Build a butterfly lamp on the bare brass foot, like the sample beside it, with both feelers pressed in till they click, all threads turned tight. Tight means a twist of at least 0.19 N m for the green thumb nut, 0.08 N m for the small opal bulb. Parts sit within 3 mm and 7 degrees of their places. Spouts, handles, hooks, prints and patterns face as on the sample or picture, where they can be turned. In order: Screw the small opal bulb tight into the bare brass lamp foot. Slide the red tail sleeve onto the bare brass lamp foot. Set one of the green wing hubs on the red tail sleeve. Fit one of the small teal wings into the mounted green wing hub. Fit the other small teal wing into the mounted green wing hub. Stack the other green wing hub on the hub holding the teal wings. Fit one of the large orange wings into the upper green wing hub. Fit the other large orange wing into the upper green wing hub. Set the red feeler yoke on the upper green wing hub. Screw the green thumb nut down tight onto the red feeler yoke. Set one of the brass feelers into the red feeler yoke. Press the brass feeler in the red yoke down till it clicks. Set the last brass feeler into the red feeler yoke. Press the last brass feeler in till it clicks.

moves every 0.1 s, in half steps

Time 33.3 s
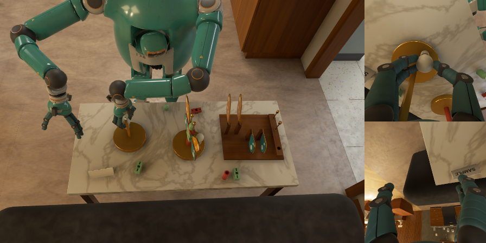C559 R394758391490591459599503483126t500425646i512574647m488574647e351712472 L453776414500600500568500573026t500522645i512479646m488479646e526708422

L500500500500594500500i500507499m500507499
L498500499500598500500
L498500499500600500500i500507498
L500500500500600500500t500490497e499488497
L500502500500600500500m500506498
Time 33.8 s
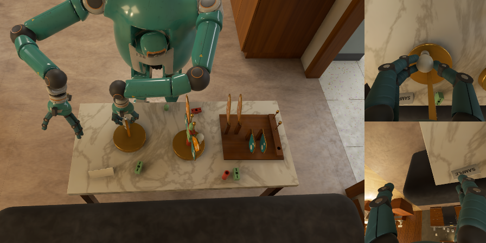C559 R394758391490591459599503483126t500425646i512574647m488574647e351712472 L453776414500600500600500491025t500522645i512480646m488480646e526706422

L500502500500592500500t500493498i500505499m500505499
L500500500500560500500t500498500i500502500m500502500
L500500500501520498500t500501500i500499500m500499500
L500502500501466498500t500502500i500498500m500498500
L500502500500424500500e500502500
